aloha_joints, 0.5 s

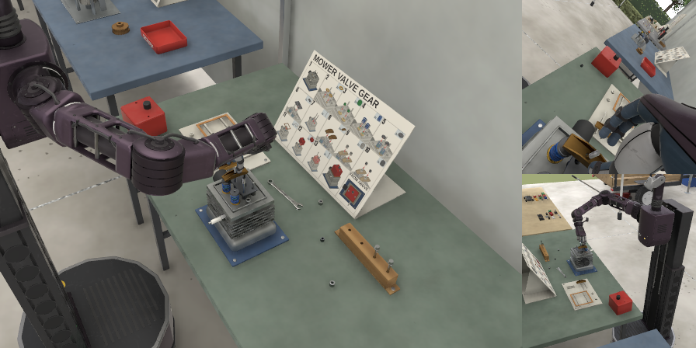R joints 103 72 -118 95 132 -62 -84, 427 -283 209, 3 2 -100, 0 100 2, 26, tips 13 20 105, 20 58 105, 5 58 105, -8 34 55, -18 33 50. Torso joints 735. Base. Camera 7 -1100 1080, 37 61 -70, 86 -51 1
[1.791, 1.253, -2.061, 1.659, 2.299, -1.087, -1.458, 0.32, 0.013, 0.020, 0.105, 0.020, 0.058, 0.105, 0.005, 0.058, 0.105, -0.008, 0.034, 0.055, -0.018, 0.033, 0.050, 0.735, 0.000, 0.000, 0.000]

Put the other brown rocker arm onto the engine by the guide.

[1.822, 1.268, -2.053, 1.696, 2.276, -1.073, -1.375, 0.37, 0.013, 0.018, 0.105, 0.020, 0.060, 0.105, 0.005, 0.061, 0.105, -0.008, 0.034, 0.055, -0.018, 0.033, 0.050, 0.735, 0.000, 0.000, 0.000]
